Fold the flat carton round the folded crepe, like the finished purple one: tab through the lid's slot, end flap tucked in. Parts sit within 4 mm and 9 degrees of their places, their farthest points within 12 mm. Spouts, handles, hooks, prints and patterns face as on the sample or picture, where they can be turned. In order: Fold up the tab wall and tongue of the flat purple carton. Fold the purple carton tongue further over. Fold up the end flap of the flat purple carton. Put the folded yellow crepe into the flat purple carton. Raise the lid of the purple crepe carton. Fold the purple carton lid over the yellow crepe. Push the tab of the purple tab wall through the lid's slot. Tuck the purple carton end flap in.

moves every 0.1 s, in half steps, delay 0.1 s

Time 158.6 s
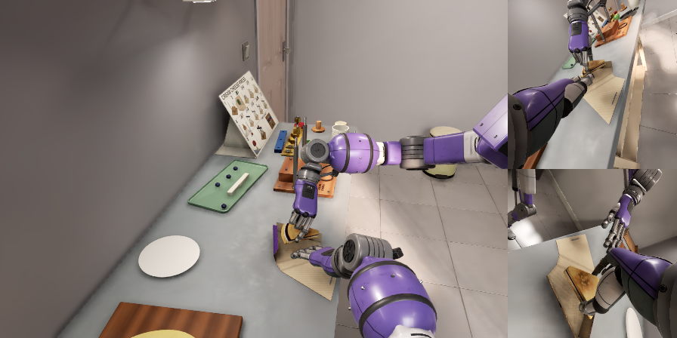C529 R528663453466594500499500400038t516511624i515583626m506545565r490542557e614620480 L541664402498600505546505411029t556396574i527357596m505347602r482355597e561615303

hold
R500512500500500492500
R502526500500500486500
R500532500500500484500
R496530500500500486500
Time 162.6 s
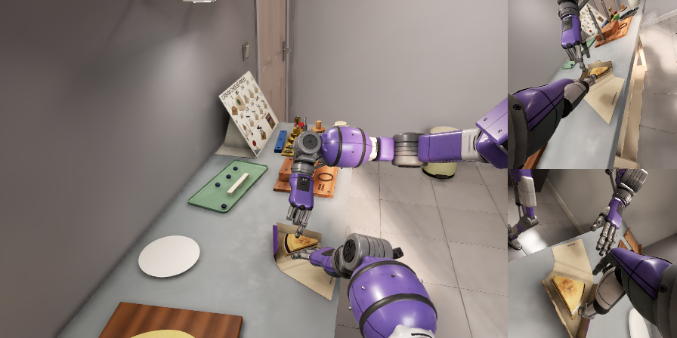C529 R528658453476597500499500400046t515505624i515589626m506543574r490540566e608617479 L541664402498600505546505411029t565404579i524361602m504359613r482359601e561615303

Lt442588532i494523513m502565451r507579456
Li497515507m502523461r504536449
Lt469529500
Lt492512497m500501495
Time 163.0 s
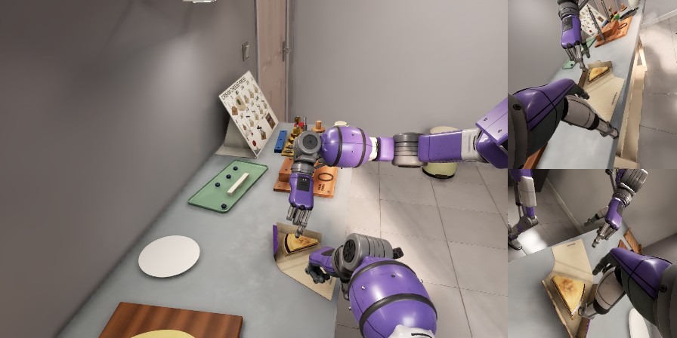C529 R528658453476597500499500400046t515505624i515589626m506543574r490540566e608617479 L541664402498600505546505411065t524505625i515393623m506456577r490460571e561615303

Rt500497500i500503500 Lt494498500i500503501r500500498
R500500502498508498500t500493500i500507500 L502502502t494491500i500508502m500500499
R500500504494518496500 L502504504t495486500i500511502
R500502506492526494500 L504506506t498488496i500513500
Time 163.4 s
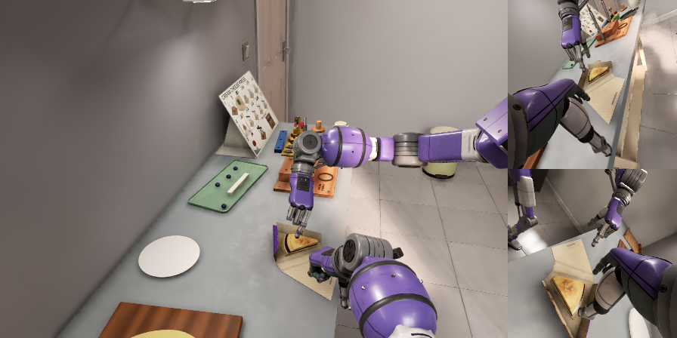C529 R528658453477597500497499400051t515502624i515592626m506543574r490540566e608617479 L541664402498600505546505411064t517506624i515397625m506457574r490460566e561615303

R500504506490532492500 L504506506t499489491i500512495
R500502508488534492500 L504506506t501488483i500511489
R500502508488536492500 L502508506500502500500t501490486i501511483
R500504508488536492500 L502508506t500495492i501509487
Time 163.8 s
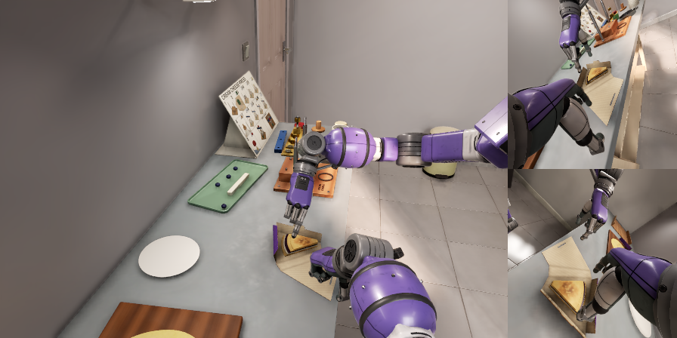C529 R528659454482598497472492404057t515498624i515595626m506543574r490540566e613618481 L542666403498600505546505411035t516487613i515417618m506457574r490460566e561616305

R500504508488536492500 L500508504t500497497i501503493
R500502508488534494500 L500508504i499500500
R500502508488534494500 L500510504t501492498i501506498m500500498r500500498
R500502508488534492500 L500510504t500498499i500501499m500499500r500500499
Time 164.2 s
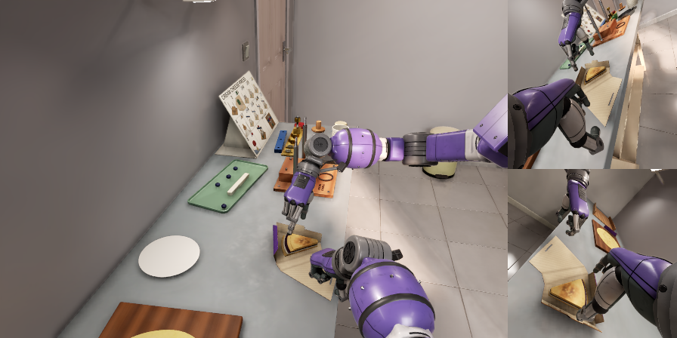C529 R528659456486599493450486414057t515498624i515595626m506543574r490540566e617618482 L542667404498600505545505411029t516483607i516422608m506457574r490460566e562617305

R500504508490534492500 L498510502t500495499i501505498m500500498r500500498
R500504506490534492500e522490511 L498510502t500503500i500498500m500500501r500500501
R502504506488534492500 L498510502t500503500
R502502508488534494500 L500508502
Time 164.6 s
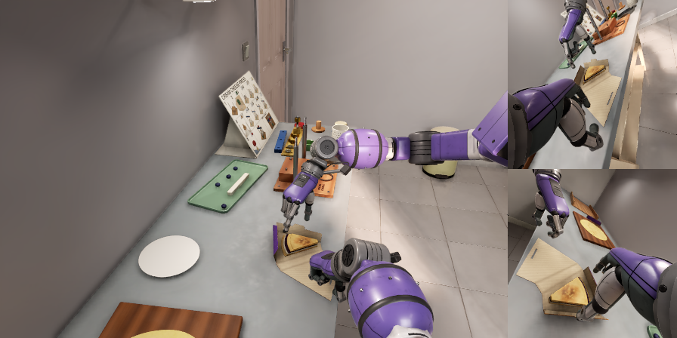C529 R528660457489599488429484431057t515498624i515595626m506543574r490540566e622617484 L542669405498600505545505411022t516479606i517426607m506456573r490460564e562618306

R502502508488534492500 L500508502
R500502508488534492500
R500504508488534492500
R502504508490534492500
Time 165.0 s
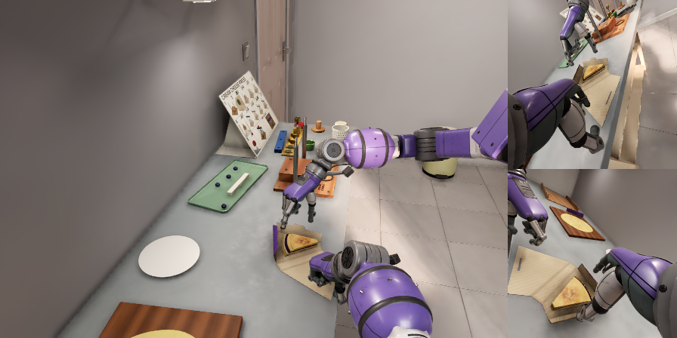C529 R528660458490598481414483452057t515498624i515595626m506543574r490540566e626616486 L542671405498600505545505411027t517482606i516424607m506457574r490460566e562619307

R500502508490534494500
R502504508488536494500
R502504508488536492500
R500502508488534492500
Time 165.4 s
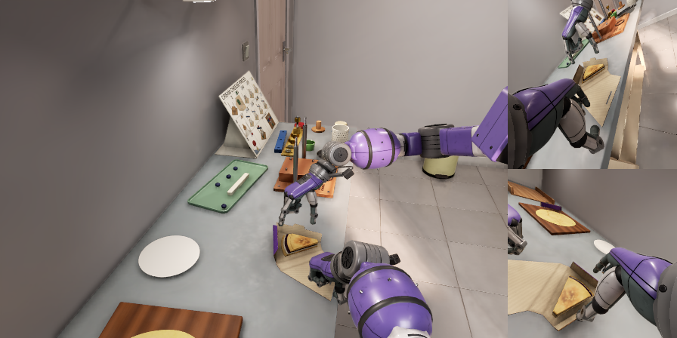C529 R529661460490596475403485481057t515498624i515595626m506543574r490540566e630613488 L542671405498600505545505411027t517482606i516424607m506457574r490460566e562619307

R500502508488534492500
R502504508488534492500
R502504506488536492500
R502504508488536492500
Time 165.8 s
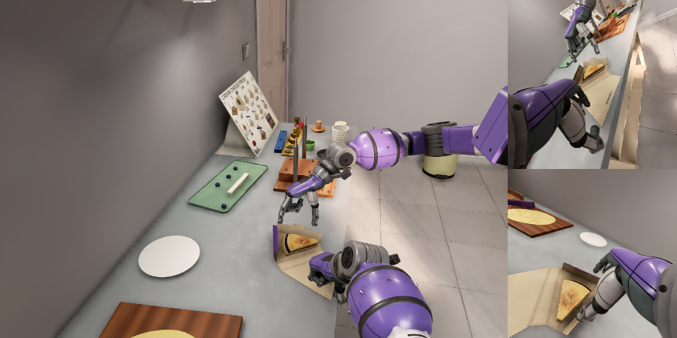C529 R529662461489595470401489503057t515498624i515595626m506543574r490540566e632613488 L542671405498600505545505411027t517482606i516424607m506457574r490460566e562619307

R502502506488536492500
R502502508490534492500
R502506506490532492500
R502518504492524494500
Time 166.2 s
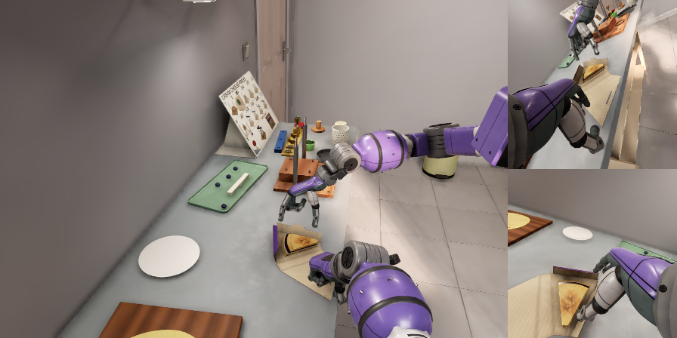C529 R529662463485593465405496530057t515498624i515595626m506543574r490540566e634614488 L542671405498600505545505411027t517482606i516424607m506457574r490460566e562619307

R500526502494516496500
R500520502498508498500
hold
hold
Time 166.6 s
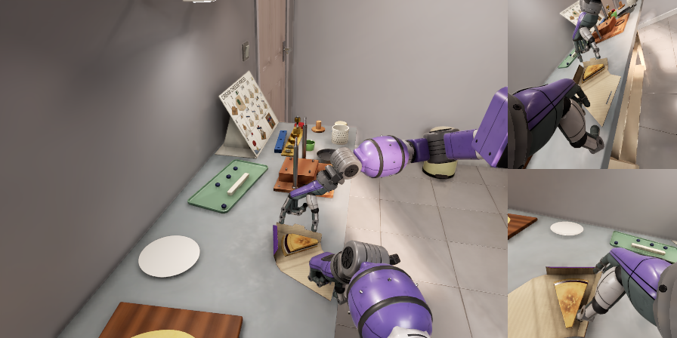C529 R529666463483592463409500542057t515498624i515595626m506543574r490540566e634618486 L542671405498600505545505411027t517482606i516424607m506457574r490460566e562619307

hold
hold
hold
L498498500
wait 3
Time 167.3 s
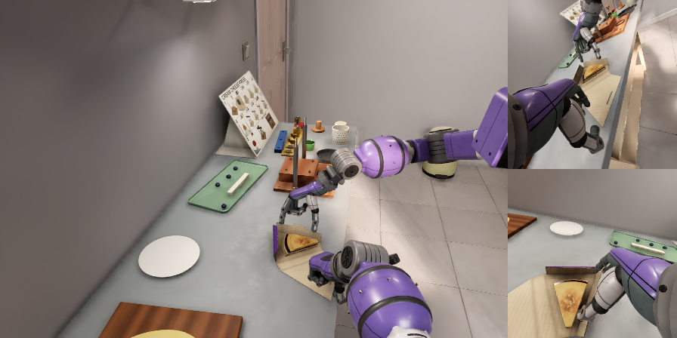C529 R529666464483592464409500542057t515498624i515595626m506543574r490540566e634618486 L541671405498600505545505411027t517482606i516424607m506457574r490460566e562619307

R500516500 L500506500
R500530500 L500510502
R500536500 L500514502
R500530500 L500514500
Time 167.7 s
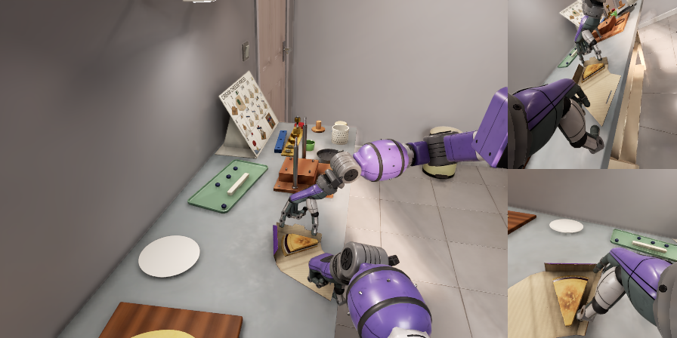C529 R530670464484592464409500542057t515498624i515595626m506543574r490540566e634619485 L541672405498600505545505411027t517482606i516424607m506457574r490460566e562619307

R500524500 L502514500
R500520500 L500514500
R500516502 L500514500
R502520500 L500514500
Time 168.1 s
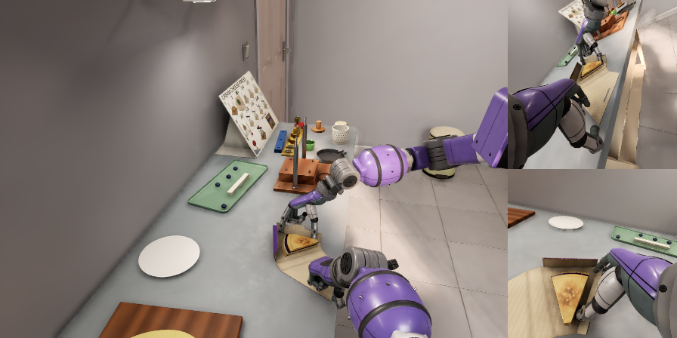C529 R529674464483592464409500542057t516497624i515595626m506543573r490540566e634622484 L541675405498600505545505411027t517482606i516424607m506457574r490460566e563621307

hold
Rt497501500 L498504500
Rt496501500i498501499m500501503
hold
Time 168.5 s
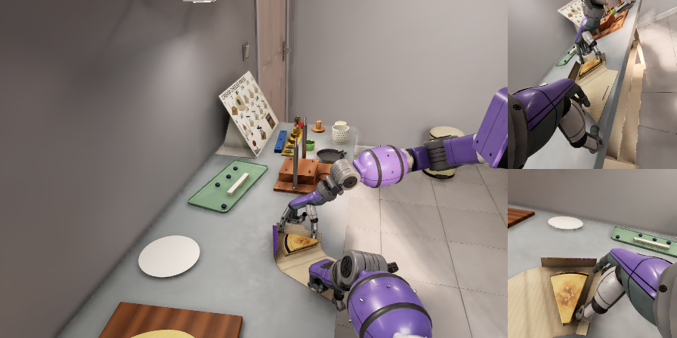C529 R529675464482592464409499542057t518497624i516595626m506543572r490540566e634622484 L541676405498600505545505411027t517482606i516424607m506457574r490460566e564622307

Rt495501500
Ri497501499m500501504
Rt494501500i497501500
L496498502
Rt494501500i497501500m499500505
R502518498t493501500 L498500502
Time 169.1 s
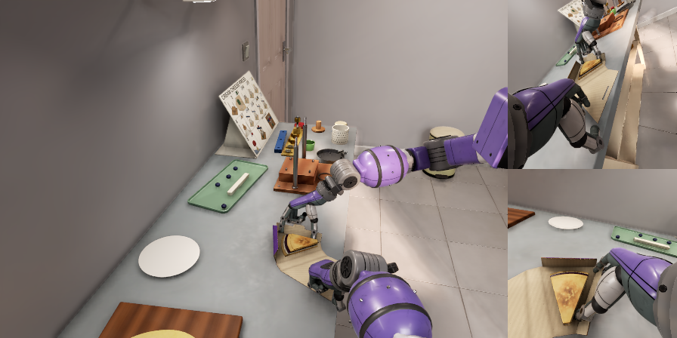C529 R529674464482591464409499542057t517498625i516596626m507544573r490540566e634622484 L541676405498600505545505411027t517482606i516424607m506457574r490460566e564622307

hold
Rm500501505
Rt493502499i497502499
Rt496502500i498498500m500501502 L498504502
Rt498507501i499493501m500501499r500500499 L496512504500498500500
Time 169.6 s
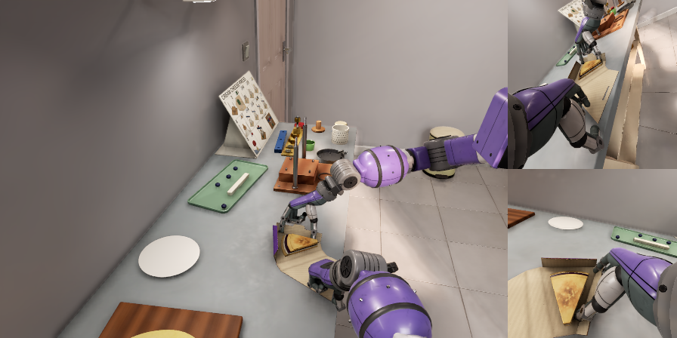C529 R529674464482591464409499542057t517497625i515596626m506543573r490540566e634622484 L541676405498600505545505411027t517482606i516424607m506457574r490460566e564622307

Rt499510501i500491501m500500497r500500497 L496516506
Rt499508501i500493501m500500497 L496512506
Rm500500497r500500497 L494504508
Rt497505500i499498500m500500497r500500497 L492502512
